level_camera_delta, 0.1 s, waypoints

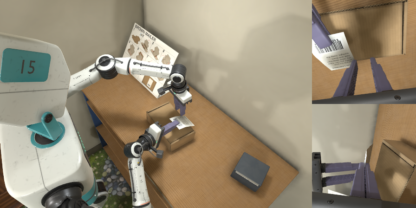R 88 830 607, 69 26 68, -22 97 -14, 0. L 118 844 700, 11 99 7, -52 0 86, 32. Base. Camera 979, 0 75 66, 100 0 0

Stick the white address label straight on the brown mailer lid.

R458505535500505500499 L507501491500500498500 B500500500
